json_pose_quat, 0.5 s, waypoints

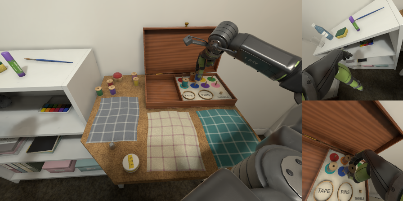R 433 -517 100, 1 0 -100, 73 -68 1, 23, tips 16 27 124, 24 65 125, 6 65 125, -10 43 56, -22 42 51. L 499 250 186, 0 0 -100, -100 0 0, 96, tips 15 12 123, 21 -106 124, 4 -106 125, -13 -107 122, -28 -104 102. Base. Head -31 43. Camera 91 -44 427, 62 -38 -68, -52 -85 0
{"right": {"position": [0.433, -0.517, 0.100], "rotation": [0.001, 0.918, 0.398, 0.005], "gripper": 0.023, "thumb": [0.016, 0.027, 0.124], "index": [0.024, 0.065, 0.125], "middle": [0.006, 0.065, 0.125], "ring": [-0.010, 0.043, 0.056], "little": [-0.022, 0.042, 0.051]}, "left": {"position": [0.499, 0.250, 0.186], "rotation": [0.001, 0.707, -0.707, -0.001], "gripper": 0.096, "thumb": [0.015, 0.012, 0.123], "index": [0.021, -0.106, 0.124], "middle": [0.004, -0.106, 0.125], "ring": [-0.013, -0.107, 0.122], "little": [-0.028, -0.104, 0.102]}, "base": [0.000, 0.000, 0.000], "head": [-0.547, 0.752]}

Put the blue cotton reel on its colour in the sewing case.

{"right": {"position": [0.433, -0.516, 0.095], "rotation": [0.001, 0.917, 0.398, 0.005], "gripper": 0.009, "thumb": [0.017, 0.044, 0.119], "index": [0.023, 0.058, 0.123], "middle": [0.006, 0.054, 0.121], "ring": [-0.010, 0.043, 0.055], "little": [-0.021, 0.041, 0.052]}}
